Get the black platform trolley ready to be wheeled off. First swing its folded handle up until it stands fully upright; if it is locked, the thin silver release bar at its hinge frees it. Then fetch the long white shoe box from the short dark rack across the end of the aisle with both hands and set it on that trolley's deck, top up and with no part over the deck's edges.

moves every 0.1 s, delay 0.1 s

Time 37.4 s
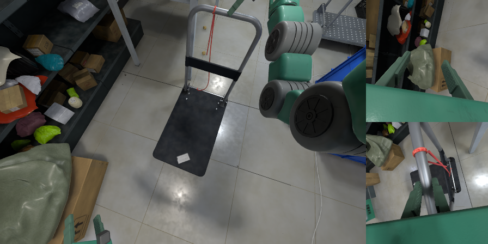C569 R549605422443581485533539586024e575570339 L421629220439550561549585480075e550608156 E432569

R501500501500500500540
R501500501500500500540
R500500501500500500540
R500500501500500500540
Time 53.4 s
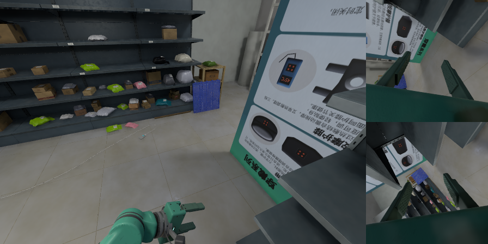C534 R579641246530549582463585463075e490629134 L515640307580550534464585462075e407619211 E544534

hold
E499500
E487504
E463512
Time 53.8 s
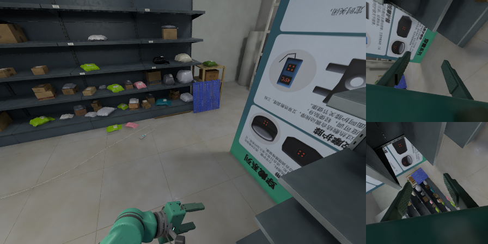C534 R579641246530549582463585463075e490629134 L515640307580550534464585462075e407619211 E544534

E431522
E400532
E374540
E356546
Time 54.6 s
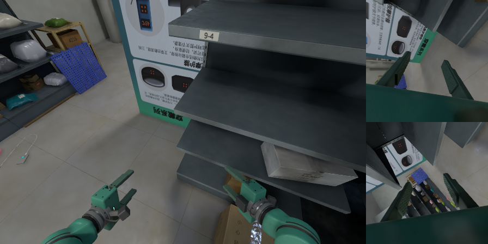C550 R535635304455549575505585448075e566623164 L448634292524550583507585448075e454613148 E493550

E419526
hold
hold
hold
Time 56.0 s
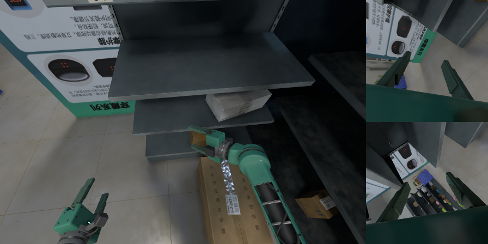C558 R510634317428544554514586450092e587621194 L427631267487550586528585455075e493611138 E468558

R540506512496514513500e488501482 Le500498500
R540507512496514513500e486501485
R540507513496514513500e484500488
R540507512496514512500e483499492
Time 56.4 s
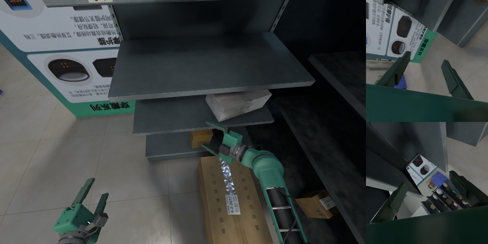C558 R526636322433534566488582445104e582621187 L427631267487550586528585455075e493611138 E468558

R540507512496513512500e483500495
R541507512496513513500e482500498
R541507512496514513500e483502500 Le500499500
R541507512496514512500
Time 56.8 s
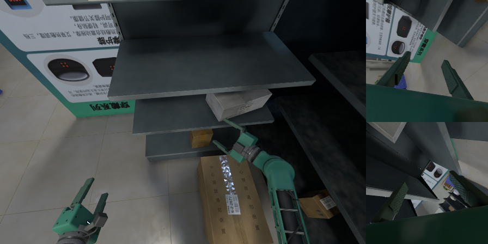C558 R543639327441527576463574444104e574620184 L427630267487550586528585455075e493611139 E468558

R541508512496514512500
R542508512496514512500
R542508511496513513500
R542508512496513513500
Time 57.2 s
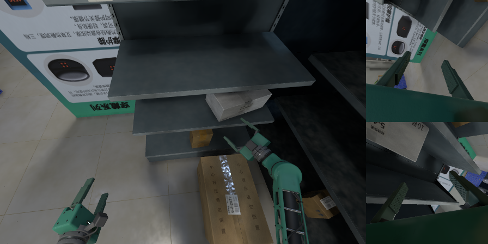C558 R561642332453522585439562450104e568622186 L427631267487550586528585455075e493611138 E468558

R543509514496514512500
R545509516496514512500
R547510519495514512500
R549510523495513512500
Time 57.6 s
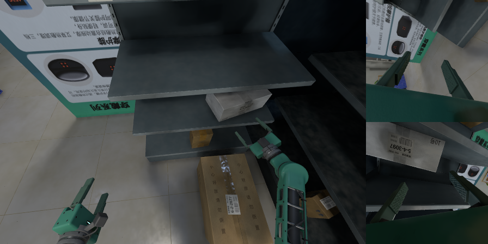C558 R579646338466520592420546461104e565624193 L427631267487550586528585455075e493611139 E468558

R549509526496513512500
R549509527496513511500
R549511527496513511500
R549511526496512511500
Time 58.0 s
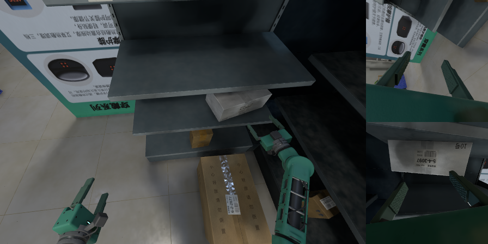C558 R600650348480521596408528474104e567628205 L427631267487550586528585455075e493611138 E468558

R548510526496512511500
R548510527496513511500
R545510525496512510500
R540509522496510509500
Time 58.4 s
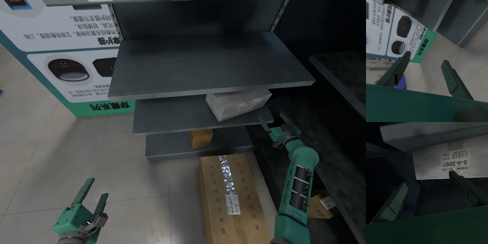C558 R620654359493524597401511490104e575630218 L427631267487550586528585455075e493611139 E468558

R530507516497508507500
R520505511498506504500
R510503505499503502500
hold
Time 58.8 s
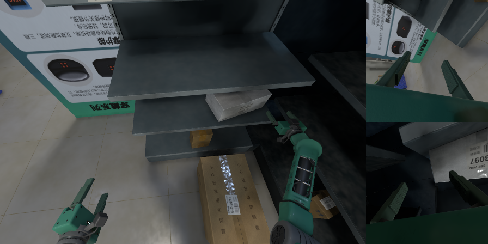C558 R634657367501527596400500501104e580630227 L427631267487550586528585455075e493611138 E468558

R500501500
hold
hold
R505500506
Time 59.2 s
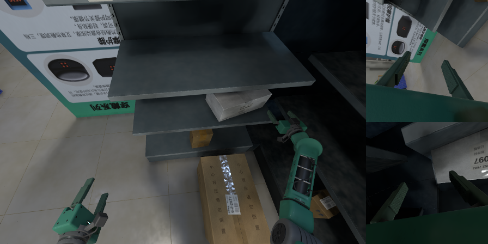C558 R635658367502527596400500502104e581630228 L427631267487550586528585455075e493611139 E468558

R511502513
R518502522
R523503528
R525503531
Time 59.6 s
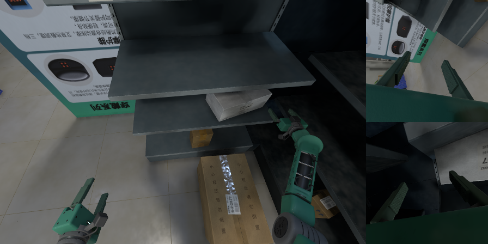C558 R639659372502527596400500502104e585629234 L427631267487550586528585455075e493611139 E468558

R524504532
R518504533
R510504534499501499500
R502504535
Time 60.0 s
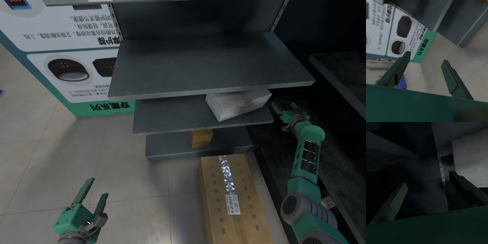C558 R648660386502527596400500502104e595625248 L427631267487550586528585455075e493611139 E468558

R497504534
R491503525500499500500
R486501514
R481502501499499500500
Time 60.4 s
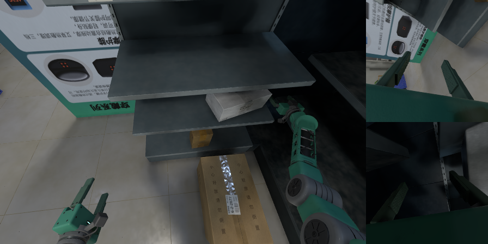C558 R648661400502527596400500502104e599620260 L427631267487550586528585455075e493611138 E468558

R478501492499498500500
R471501487500496500500
R466501484500495500500
R463501483500495500500
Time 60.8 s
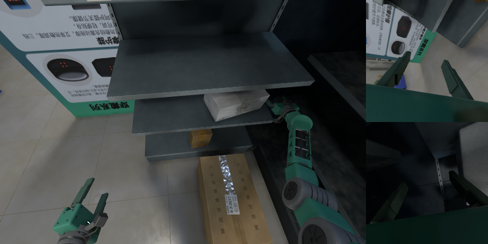C558 R640661398500528596400501500103e595622256 L427631267487550586528585455075e493610139 E468558

R464501482500495500500
R466501481500494500500
R467500480500494500500
R466500479500494500500
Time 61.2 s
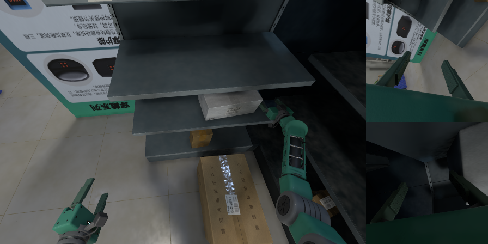C558 R627661390493528596400501492103e589626247 L427631267487550586528585455075e493611138 E468558

R465501479500494501500
R465501480501494500500
R465501480501494500500
R465500480500494500500
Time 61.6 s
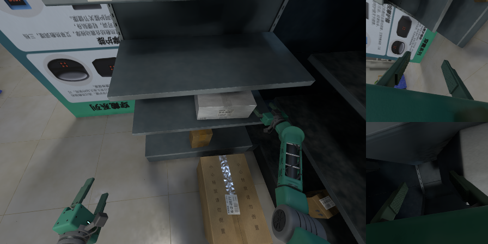C558 R615661382486528595401501485103e584629237 L427631267487550586528585455075e493611138 E468558

R468500479500494500500
R478500479500494500500
R491500480500495501500
R505500484
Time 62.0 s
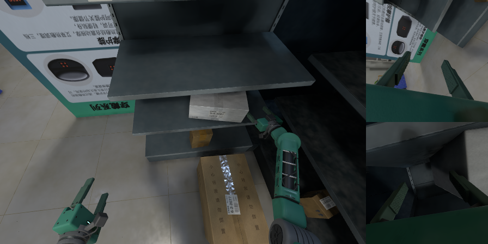C558 R604661373479528594402501478103e579630228 L427631267487550586528585455075e493611138 E468558

R513500488
R513499487501498499500
R509500482501497498500
R507500470501496497500
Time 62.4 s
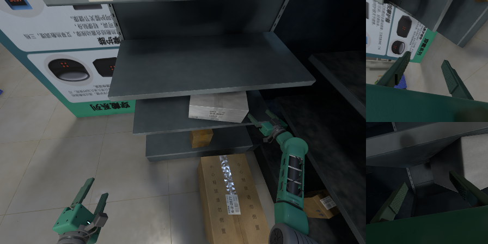C558 R607661367476528593403501475104e579630225 L427631267487550586528585455075e493611138 E468558

R507500458502495496500
R504500449503492494500
R497500447504489492500
R483498457505487491500
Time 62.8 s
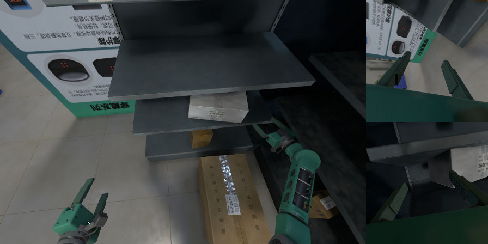C558 R610661351470527592406507467104e574630218 L427631267487550586528585455075e493611139 E468558

R469497468506485490500
R457496479506484489500
R450496485506484489500
R448496488505484489500
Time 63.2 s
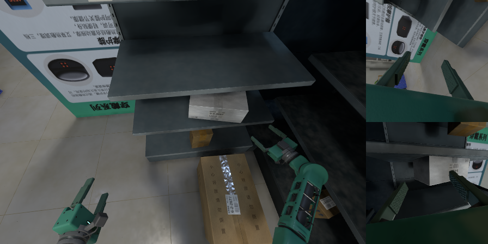C558 R599660336456525586416524451104e567628210 L427631267487550586528585455075e493611138 E468558

R448497488505484489500
R449497488506484489500
R449497488506484489500
R450497487506485489500
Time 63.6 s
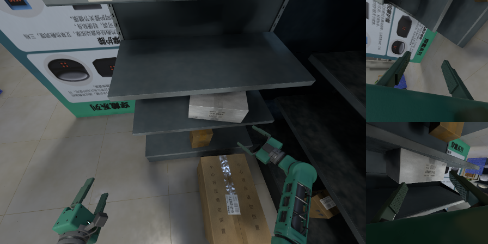C558 R577659331442527577435541436104e565627203 L427631267487550586528585455075e493611138 E468558

R450497487506485490500
R449498487505484490500
R450498488505484489500
R451498488505485489500
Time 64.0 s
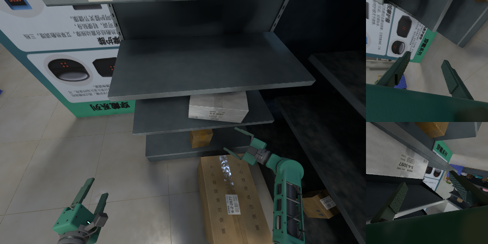C558 R556658325431532565458555428104e567625196 L427631267487550586528585455075e493611139 E468558

R451497487506485489500
R451497486506485489500
R451498487505484489500
R452498488505484489500
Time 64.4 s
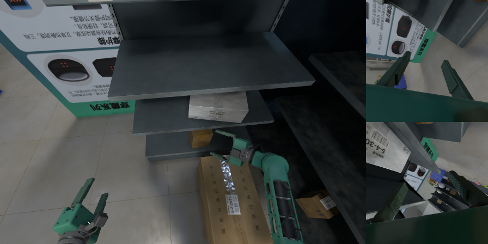C558 R535657319424539552484566427104e574624193 L427631267487550586528585455075e493611138 E468558

R452498488505485490500
R452498487506485490500
R453498487506485489500
R455498488505485490500
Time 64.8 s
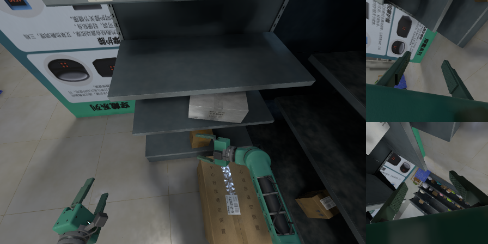C558 R515656314421548538511572432104e581625197 L427631267487550586528585455075e493611138 E468558

R461499489504487491500
R470499492503490493500
R480499494502493495500
R490500497
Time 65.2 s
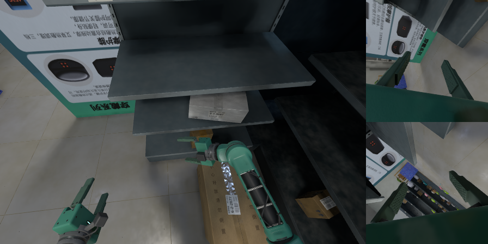C558 R498656309422556526533574441104e584626205 L427631267487550586528585455075e493611138 E468558

hold
R500500500500500500500
hold
hold
B500500497
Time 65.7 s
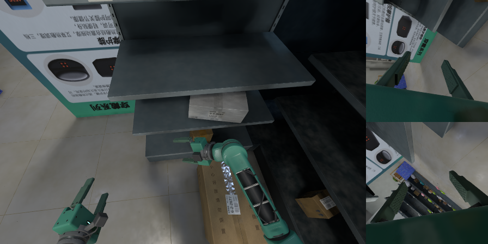C558 R495655309422558525536573443104e583627207 L427631267487550586528585455075e493611138 E468558

B500500488
B500500476
R501500500 B500501464
B500501453
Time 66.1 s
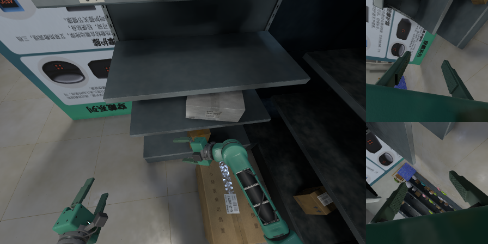C558 R495655309422558525536573442104e584627207 L427631267487550586528585455075e493611139 E468558

B500501443
B500501435
B500501429
B500500426
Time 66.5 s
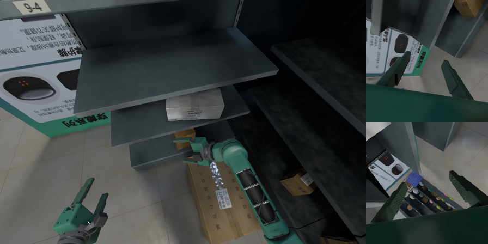C558 R495655309422558525536573442104e584627207 L427631267487550586528585455075e493611139 E468558

B500500425
B500501426
B500501430
B500501434
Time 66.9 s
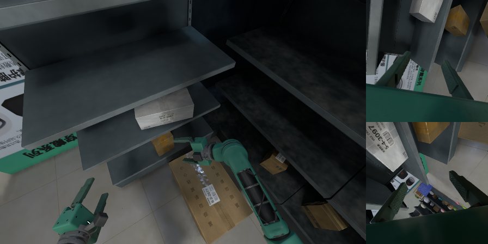C558 R496655309422558524536573443104e583627207 L427631267487550586528585455075e493611138 E468558

B499501442
B499501451
B500500462
B500500474
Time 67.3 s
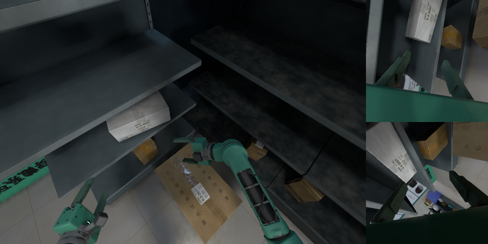C558 R496655309422558524536573443104e583627207 L427631267487550586528585455075e493611138 E468558

B500500486
hold
hold
hold
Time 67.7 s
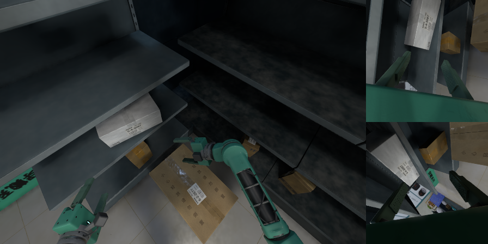C558 R495655309422558525536573443104e584627207 L427631267487550586528585455075e493611138 E468558

hold
hold
E508500
E532500
E564500
